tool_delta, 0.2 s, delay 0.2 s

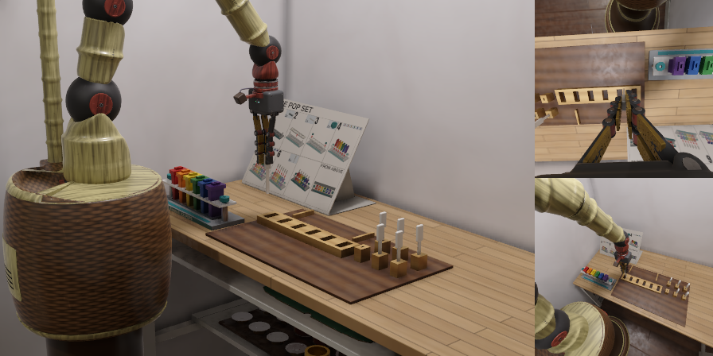R -2 556 2135, 1 100 -1, -61 1 79, 7. Base. Camera 767, 0 28 96, 100 0 0

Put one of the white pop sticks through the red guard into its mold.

R515603488499500501493
